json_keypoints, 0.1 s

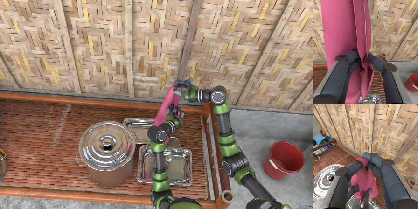R 743 246 730, 73 57 -37, 64 -76 8, 0, tips 0 -2 144, 12 2 147, -12 3 147. L 719 227 575, 97 -12 -23, -12 -99 0, 0, tips 0 5 146, 12 -5 147, -12 -4 148. Camera -176 384 1783, 60 -3 -80, 4 -100 7
{"right": {"points": [655.6, 176.8, 775.0, 736.7, 253.3, 729.5, 749.5, 238.0, 731.1], "thumb": [0.0, -2.2, 144.1], "index": [11.5, 1.8, 147.0], "middle": [-11.5, 2.7, 147.4]}, "left": {"points": [603.0, 241.6, 602.3, 717.8, 217.4, 575.2, 720.2, 237.3, 575.3], "thumb": [0.0, 5.4, 146.1], "index": [11.5, -5.2, 147.4], "middle": [-11.5, -3.6, 147.6]}}

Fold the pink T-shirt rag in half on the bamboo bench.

{"right": {"points": [653.8, 142.7, 777.0, 735.8, 219.4, 733.5, 748.1, 203.6, 733.4], "thumb": [0.0, 23.8, 127.1], "index": [11.5, -22.1, 132.1], "middle": [-11.5, -21.5, 132.9]}, "left": {"points": [602.6, 237.7, 610.5, 717.7, 215.0, 583.4, 719.9, 234.9, 583.3], "thumb": [0.0, -24.6, 125.8], "index": [11.5, 20.2, 133.6], "middle": [-11.5, 22.3, 133.0]}}
